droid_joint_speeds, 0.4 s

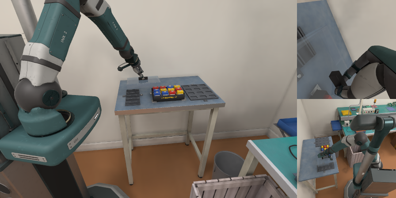R joints -74 30 109 -4 -41, 241 573 130, 44 11 -89, -26 97 0, 2, tips 15 34 124, 17 58 126, 7 45 64. Torso joints 616. Base. Camera 457 -335 497, -17 85 -49, 98 18 -3

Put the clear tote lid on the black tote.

[0.00, 0.00, 0.00, 0.00, 0.00, 1.00, 0.003, 0.000, 0.000, 0.000, 0.000, 0.000, 0.000, 0.000, 0.000, 0.000, 0.265, 0.000, 0.002]
